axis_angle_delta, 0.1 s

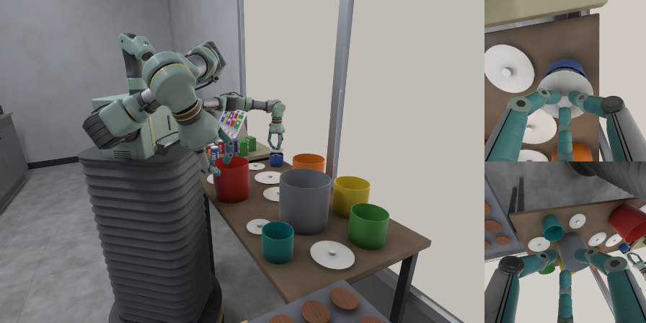R 429 -310 364, 17 47 -87, -14 88 45, 28, tips 0 -22 146, 19 11 147, -19 11 147. L 467 646 117, 0 -2 -100, 50 86 -2, 14, tips 0 14 145, 13 -8 145, -13 -8 145. Base. Camera 636 -879 589, -23 91 -34, 97 23 -3

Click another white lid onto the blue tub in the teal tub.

right position: 0.0 0.0 0.0; gripper: 2.9; index: 0.0 0.0 0.0; middle: 0.0 0.0 0.0
left position: 0.0 0.0 -1.5; rotation: 0.21 -0.98 0.02 0.1; gripper: 1.6; thumb: 0.0 -2.3 -1.4; index: -3.1 1.8 -2.5; middle: 3.0 1.7 -2.3
